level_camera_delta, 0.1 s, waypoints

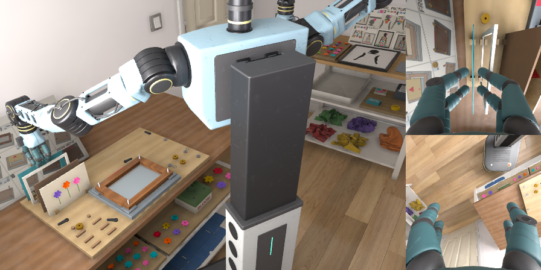R 294 479 1332, 0 100 0, -90 0 -43, 112, tips 19 -66 131, 19 66 131, -19 66 131, -19 -66 131. L -624 754 1009, 0 100 0, 80 0 -60, 14, tips 19 15 131, 19 -15 131, -19 -15 131, -19 15 131. Base. Camera 904, -2 55 83, 100 4 0

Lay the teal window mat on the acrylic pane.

R500500500t500500500i500500500m500500500r500500500 L499507500500500500499t500499500i500500500m500500500r500500500 B500500500
